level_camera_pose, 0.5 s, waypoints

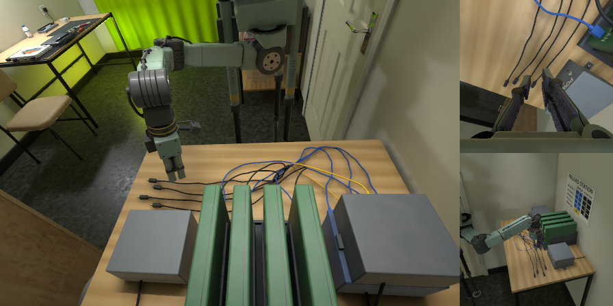R -202 454 360, -11 99 -5, 40 0 -92, 21. Camera 592, -8 74 67, 99 11 0
R449614340489599495540500408021

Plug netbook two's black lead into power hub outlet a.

R419624340488599498520500402021
